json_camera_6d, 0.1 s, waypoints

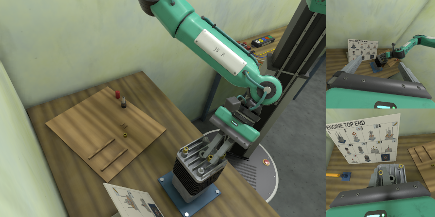R 123 124 581, -55 81 22, -67 -58 45, 11. L 510 64 337, -97 10 24, 2 -89 45, 110. Camera 754, 11 -68 -72
{"right": {"position": [0.123, 0.124, 0.581], "rotation": [-0.494, -0.101, -0.863, -0.673, -0.584, 0.454], "gripper": 0.011}, "left": {"position": [0.510, 0.064, 0.337], "rotation": [-0.254, -0.438, -0.862, 0.020, -0.894, 0.448], "gripper": 0.110}}

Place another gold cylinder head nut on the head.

{"right": {"position": [0.111, 0.136, 0.577], "rotation": [-0.499, -0.099, -0.861, -0.672, -0.583, 0.456], "gripper": 0.009}, "left": {"position": [0.510, 0.063, 0.337], "rotation": [-0.255, -0.438, -0.862, 0.020, -0.894, 0.448], "gripper": 0.110}}
